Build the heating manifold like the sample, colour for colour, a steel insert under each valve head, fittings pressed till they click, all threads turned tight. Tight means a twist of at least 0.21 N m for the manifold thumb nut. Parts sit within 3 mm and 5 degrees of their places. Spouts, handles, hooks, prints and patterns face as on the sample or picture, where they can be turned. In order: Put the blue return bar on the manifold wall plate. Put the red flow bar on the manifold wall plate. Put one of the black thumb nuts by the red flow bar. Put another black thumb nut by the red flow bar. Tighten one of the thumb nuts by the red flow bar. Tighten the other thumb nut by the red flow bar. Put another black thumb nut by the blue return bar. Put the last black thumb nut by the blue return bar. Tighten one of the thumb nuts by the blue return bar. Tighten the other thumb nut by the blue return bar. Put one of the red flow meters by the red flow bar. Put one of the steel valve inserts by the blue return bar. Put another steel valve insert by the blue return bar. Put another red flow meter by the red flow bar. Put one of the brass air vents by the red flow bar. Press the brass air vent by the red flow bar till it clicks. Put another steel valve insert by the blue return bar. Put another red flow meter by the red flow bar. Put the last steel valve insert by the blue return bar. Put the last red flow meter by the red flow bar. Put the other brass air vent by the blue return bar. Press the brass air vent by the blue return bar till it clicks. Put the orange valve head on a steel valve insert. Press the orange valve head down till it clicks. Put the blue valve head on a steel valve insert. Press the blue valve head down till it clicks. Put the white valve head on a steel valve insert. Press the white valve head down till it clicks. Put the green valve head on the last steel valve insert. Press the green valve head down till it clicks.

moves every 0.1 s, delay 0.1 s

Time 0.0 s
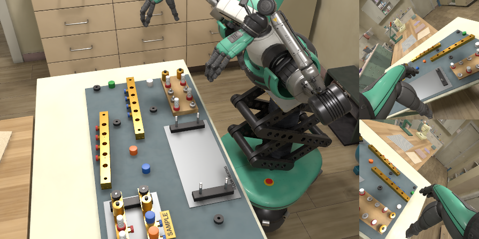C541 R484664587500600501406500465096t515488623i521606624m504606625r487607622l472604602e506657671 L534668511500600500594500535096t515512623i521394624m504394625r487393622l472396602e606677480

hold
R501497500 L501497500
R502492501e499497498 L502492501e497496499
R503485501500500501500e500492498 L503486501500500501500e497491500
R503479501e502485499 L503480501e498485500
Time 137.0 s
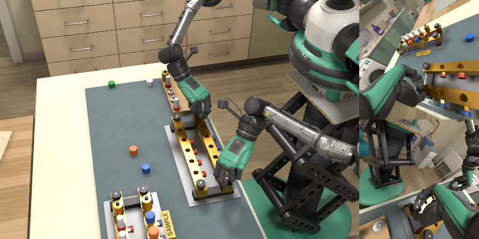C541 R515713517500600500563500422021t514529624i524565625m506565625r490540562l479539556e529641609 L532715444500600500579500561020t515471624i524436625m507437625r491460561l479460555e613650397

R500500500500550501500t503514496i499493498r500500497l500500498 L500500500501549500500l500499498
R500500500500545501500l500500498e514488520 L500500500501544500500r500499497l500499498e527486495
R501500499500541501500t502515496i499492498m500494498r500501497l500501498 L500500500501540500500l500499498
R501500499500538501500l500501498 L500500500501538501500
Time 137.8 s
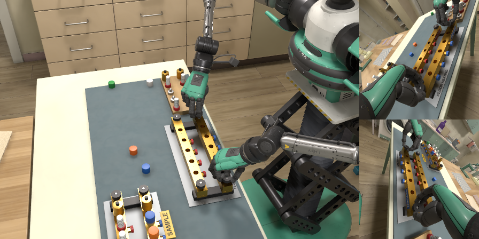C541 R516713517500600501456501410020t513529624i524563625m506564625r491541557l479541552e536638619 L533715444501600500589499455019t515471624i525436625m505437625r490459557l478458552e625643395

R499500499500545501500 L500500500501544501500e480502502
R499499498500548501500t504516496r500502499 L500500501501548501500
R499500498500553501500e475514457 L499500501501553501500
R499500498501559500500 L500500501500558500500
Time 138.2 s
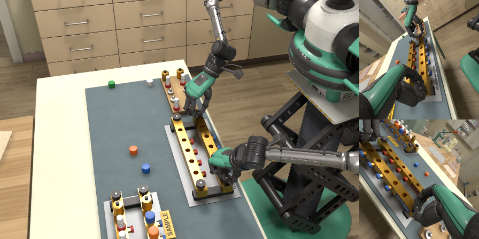C541 R516713517500600499409500459020t513528624i524563625m506564625r490542556l478542551e529645609 L533715444500600500540500409019t515471624i525437625m505437625r490457556l478458551e614645396

R499500498501563500500e476519439 L500500501500562500500e448506517
R500500499501564500500t505516495i499495498m500495498e482517439 L500500501500564500500t499485496m500507498
R500500499501564501500t503508498i499498499m500497499e485501440 L500500501500565500500t499493498i499503499m500503499
R500500499502564500500t501500500i500501500m500499500e490498447 L500500501500564500500t499500500i500499500m500499500
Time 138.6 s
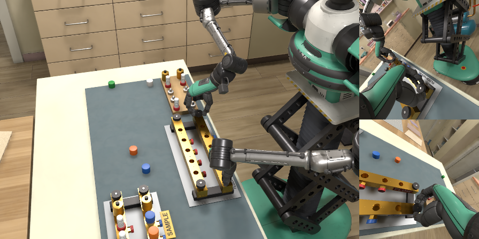C541 R516714517501600498405501532020t512528624i524562625m506564625r490543556l478542551e523650592 L533715444500600500468500405019t515471624i524437625m505437625r490457556l478458551e599647402

R499499499502534500500t500498500m500501500 L500500501500533500500t500501500
R500500500502486499500t500497500i500502500e499488503 L500500501499486500500t500501500i500498500m500498500
R501500501501450499500t500497500i500503500m500501499 L501500500499451499500t500501500i500498500m500497500
R503499501501438500500t500496500i500504500m500503500e506475543 L502499499499438499500t500503500i500497500m500496500
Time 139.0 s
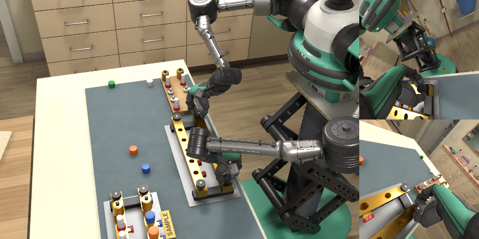C541 R515714516500600499420500560024t513526624i524564625m506566625r490543556l478542551e520645584 L532715444500600500439500421023t515473625i525435625m505436625r490457556l478458551e594647405

R503499502500437500500t501495500i500506500m500506500r500499502l500499501 L502499499500436499500t500506500i500494500m500493500r500502503l500500502
R501499502500436499500t502496500r500498506l501498505e519480558 L500499500500436500500r500502507l501502504e554492480
R500500502500440499500t502498500r500498505l500499504 L500500500500440500500t500503500i499496500m501496500r500500505l501503506
R500500501500446500500t501500500i500502500r500497505l500499503 L500500500500446500500r500500503l500502503
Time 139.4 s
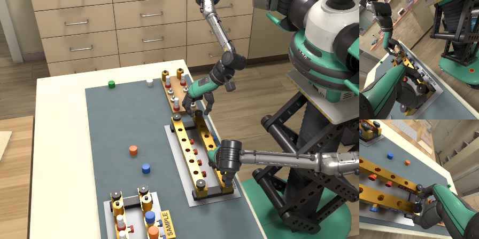C541 R516714517500600500401500488034t514521624i524570625m506571625r490542558l478540552e524639600 L533715444500600500511500401034t515478625i525430625m505430625r490459559l478458553e609646398

R500499501500451500500r500498504l500500502e522491535 L500499500500450500500t500499500r500500502l500500502
R500500501500455499500 L501500500500455500500l500500502
R499500500500458499500 L501499500500458501500r500500502
R499500500500460499500r500501502l500500502e505484505 L501500501500460500500r500500502
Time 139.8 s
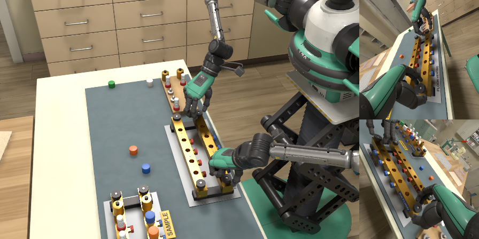C541 R516713517500600501437501422036t515521624i524572625m506572625r490539564l478540556e534634616 L533715444501600500577499437035t515478625i524428625m506428625r490459563l478460557e624643395

R498499500499462499500 L500500501500463500500r500500502l501500501e507506500
R498499501499466499500 L499500500500466500500
R498500500500469499500l501500501e497499496 L499500499500469500500r500501501l500500501
R499500500500470500500e497515498 L499499500500470500500r500501501
